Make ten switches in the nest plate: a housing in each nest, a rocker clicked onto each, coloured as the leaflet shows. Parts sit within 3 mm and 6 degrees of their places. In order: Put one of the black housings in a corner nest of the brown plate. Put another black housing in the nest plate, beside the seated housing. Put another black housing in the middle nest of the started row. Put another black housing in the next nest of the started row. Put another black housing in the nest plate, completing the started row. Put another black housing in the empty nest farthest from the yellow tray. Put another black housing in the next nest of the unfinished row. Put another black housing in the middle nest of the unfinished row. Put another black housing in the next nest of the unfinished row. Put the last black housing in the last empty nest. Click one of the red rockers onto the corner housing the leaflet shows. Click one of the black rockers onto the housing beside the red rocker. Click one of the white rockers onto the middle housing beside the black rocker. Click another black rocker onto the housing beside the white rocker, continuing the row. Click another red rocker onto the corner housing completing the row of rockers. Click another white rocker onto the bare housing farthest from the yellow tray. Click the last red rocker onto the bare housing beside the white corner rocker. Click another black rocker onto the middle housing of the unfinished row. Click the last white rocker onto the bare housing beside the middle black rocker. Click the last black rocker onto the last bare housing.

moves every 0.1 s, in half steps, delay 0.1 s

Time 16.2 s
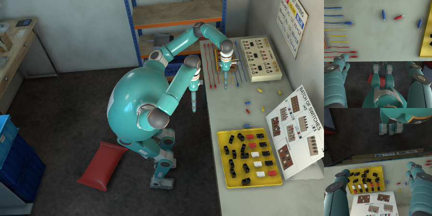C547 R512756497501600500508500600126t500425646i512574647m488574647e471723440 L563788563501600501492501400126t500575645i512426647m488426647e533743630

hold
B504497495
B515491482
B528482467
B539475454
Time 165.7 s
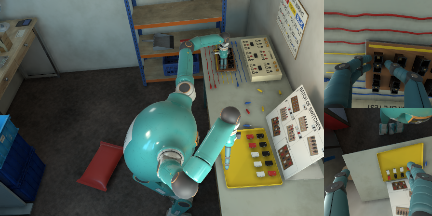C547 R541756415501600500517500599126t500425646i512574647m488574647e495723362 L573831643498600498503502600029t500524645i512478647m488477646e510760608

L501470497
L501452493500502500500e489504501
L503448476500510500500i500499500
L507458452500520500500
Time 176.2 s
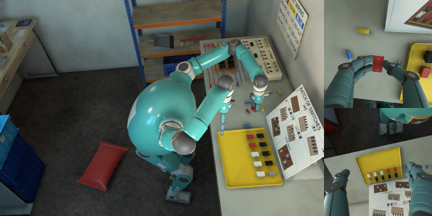C547 R542756459501600500518500598126t500425646i512574647m488574647e496723406 L603819534501600508498508400017t500517645i512484646m488483645e578755599

L493502627507502501500
L493500627506500499500
L492500625506500499500e440496589
L492498625507502501500
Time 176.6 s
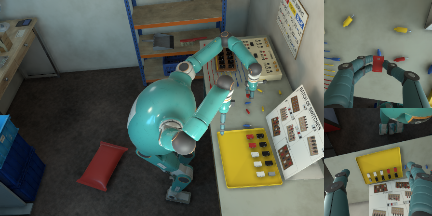C547 R542757459501600500518500598126t500425646i512574647m488574647e496723406 L601820561502599513497513401017t500517645i512484646m488483645e567755620

L492498625
L491500628505500502500
L491500626507500501500
L492500625506502499500
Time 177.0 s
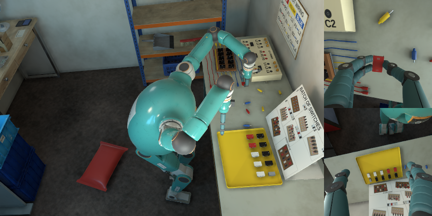C547 R542756459501600500518500598126t500425646i512574647m488574647e496723406 L599820585501599516496516401017t500517645i512484646m488483645e555756633

L492500625506502499500
L493500627506502499500
L493500627506500499500
L493500627506500499500
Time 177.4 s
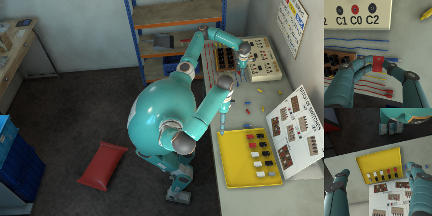C547 R542756459501600500518500598126t500425646i512574647m488574647e496723406 L597820612502598520495520402017t500517645i512484646m488483645e539757644

L491500626507502501500
L491500626507502501500e447506518
L492500625506500499500e454510515
L492498625506500499500
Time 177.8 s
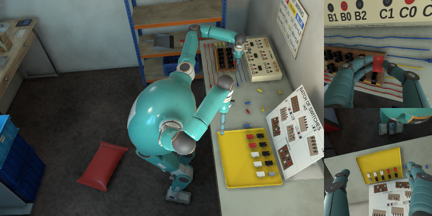C547 R542757459501600500518500598126t500425646i512574647m488574647e496723406 L596820640501597524494524403017t500517645i512484646m488483645e525758649

L491500628506502499500
L491500626506502499500
L492500625506502499500
L492500621506502499500
